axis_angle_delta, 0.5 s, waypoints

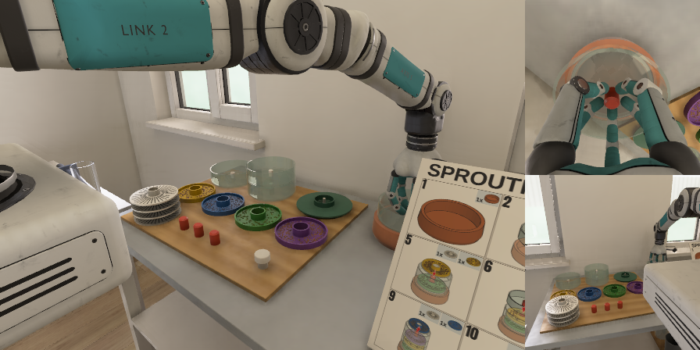R 786 -148 72, 0 0 -100, 0 100 0, 28, tips 0 -22 146, 20 -7 146, 13 17 146, -13 18 146, -21 -6 146. Base. Camera 81 -346 434, 67 64 -36, 67 -74 -6

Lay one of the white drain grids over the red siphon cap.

position: -0.7 1.4 5.3; gripper: 4.9; thumb: 0.0 -1.0 0.0; index: 1.0 -0.4 0.0; middle: 0.6 0.9 0.0; ring: -0.6 0.9 0.0; little: -0.9 -0.3 0.0
base: 0.0 0.0 0.0
